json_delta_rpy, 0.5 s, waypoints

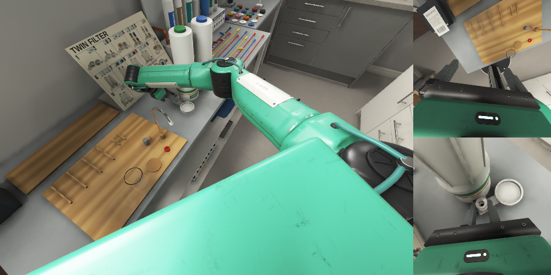R 723 -142 35, 3 -65 -76, -100 -6 1, 26. L 403 301 384, 0 0 -100, 0 -100 0, 110. Base. Head -25 57. Camera 118 -28 577, 49 -24 -84, -43 -90 0

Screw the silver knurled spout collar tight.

{"right": {"position": {"x": 2.9, "y": 0.3, "z": -0.3}, "rotation": {"roll": 0.0, "pitch": -0.1, "yaw": -13.7}, "grip": 0.32}, "left": {"position": {"x": 0.3, "y": -0.8, "z": 0.0}}, "head": {"pan": 0.1, "tilt": -0.1}}
